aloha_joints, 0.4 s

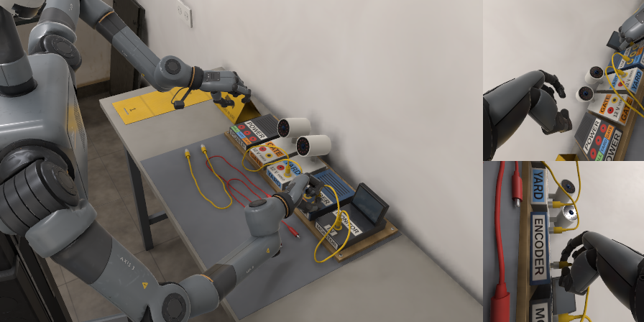R joints 28 27 -46 72 -81 -12 72, 690 -25 69, 87 -8 -48, 32 85 42, 0, tips 14 35 106, 25 57 109, 6 45 63, -14 43 56. L joints 50 103 -86 130 -30 -36 107, 543 280 197, 57 14 -81, -80 35 -50, 13, tips 17 -26 108, 26 -66 109, 6 -44 75, -13 -40 67. Torso joints 727. Base. Camera 251 -788 927, 21 73 -65, 97 -26 1
[0.879, 1.804, -1.501, 2.273, -0.525, -0.625, 1.861, 0.13, 0.017, -0.026, 0.108, 0.026, -0.066, 0.109, 0.006, -0.044, 0.075, -0.013, -0.040, 0.067, 0.488, 0.465, -0.809, 1.263, -1.407, -0.211, 1.250, 0.00, 0.014, 0.035, 0.106, 0.025, 0.057, 0.109, 0.006, 0.045, 0.063, -0.014, 0.043, 0.056, 0.727, 0.000, 0.000, 0.000]

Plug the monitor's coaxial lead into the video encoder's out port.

[0.880, 1.802, -1.501, 2.273, -0.520, -0.626, 1.857, 0.13, 0.018, -0.026, 0.108, 0.026, -0.067, 0.109, 0.006, -0.044, 0.074, -0.013, -0.040, 0.067, 0.475, 0.459, -0.805, 1.263, -1.463, -0.230, 1.270, 0.00, 0.019, 0.047, 0.100, 0.024, 0.042, 0.100, 0.006, 0.045, 0.063, -0.013, 0.043, 0.056, 0.727, 0.000, 0.000, 0.000]
